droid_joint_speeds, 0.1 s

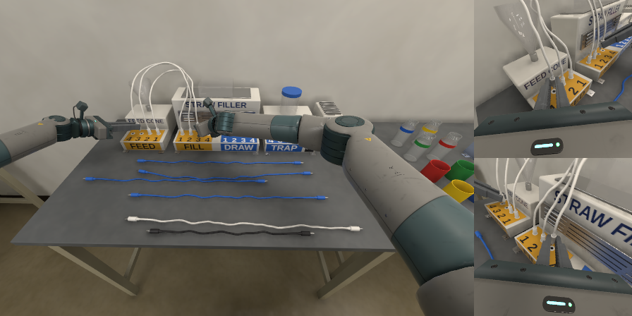R joints 82 6 -97 71 -143 32 57, 836 184 99, 67 55 -50, 63 -77 0, 12. L joints 78 58 -93 59 -20 36 -82, 834 462 99, 71 -57 -42, -63 -78 0, 12. Torso joints 702. Base. Camera 140 5 572, 73 1 -69, 2 -100 0

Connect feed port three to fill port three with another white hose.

[0.00, 0.00, 0.00, 0.00, 0.00, 0.00, 0.00, 1.00, 0.00, 0.00, 0.00, 0.00, 0.00, 0.00, 0.00, 1.00, 0.000, 0.000, 0.000, 0.00]
